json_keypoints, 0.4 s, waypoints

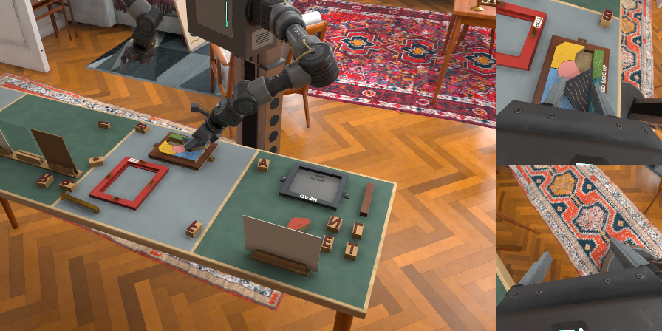R 350 -260 90, -4 -57 -82, -100 8 0, 110. L 487 288 51, 28 -63 -72, -92 -40 -1, 48. Base. Camera 1228 1342 959, -54 -57 -62, -73 69 0
{"right": {"points": [355.3, -191.5, 188.2, 414.7, -265.4, 90.2, 285.1, -255.2, 90.0]}, "left": {"points": [453.5, 363.9, 137.7, 456.1, 274.5, 50.8, 518.4, 301.8, 51.3]}, "base": [0.0, 0.0, 0.000]}

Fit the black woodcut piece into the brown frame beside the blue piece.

{"right": {"points": [355.3, -191.6, 188.2, 414.7, -265.5, 90.2, 285.1, -255.3, 90.0]}, "left": {"points": [454.0, 364.1, 128.7, 459.4, 275.8, 41.9, 516.4, 300.7, 42.3]}, "base": [0.2, 0.0, 0.000]}
